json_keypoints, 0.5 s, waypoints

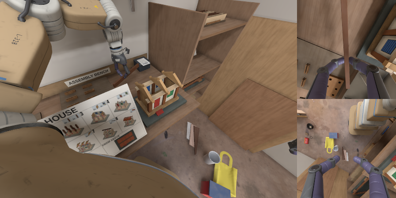R 294 -297 287, -1 0 -100, 1 100 0, 34, tips 0 -25 146, 0 25 147. L 483 387 168, 2 0 -100, -7 -100 0, 5, tips 0 12 145, 0 -10 146. Base. Head 25 50. Camera 91 31 551, 58 27 -77, 42 -91 0
{"right": {"points": [294.5, -297.2, 406.9, 293.4, -323.9, 286.8, 293.7, -269.6, 287.0], "thumb": [0.0, -25.3, 146.2], "index": [0.0, 25.5, 146.7]}, "left": {"points": [479.8, 387.1, 288.4, 481.6, 374.7, 168.4, 483.4, 399.8, 168.4], "thumb": [0.0, 11.7, 144.7], "index": [0.0, -10.1, 145.6]}, "base": [0.0, 0.0, 0.000], "head": [0.435, 0.873]}

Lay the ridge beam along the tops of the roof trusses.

{"right": {"points": [294.1, -295.3, 407.5, 292.9, -322.1, 287.4, 293.2, -267.8, 287.5], "thumb": [0.0, -25.6, 146.2], "index": [0.0, 25.4, 146.7]}, "left": {"points": [479.1, 388.9, 288.1, 481.3, 378.9, 168.1, 482.8, 398.8, 168.2], "thumb": [0.0, -13.5, 130.1], "index": [0.0, 26.4, 120.7]}, "base": [2.1, -0.4, -0.009], "head": [0.433, 0.873]}
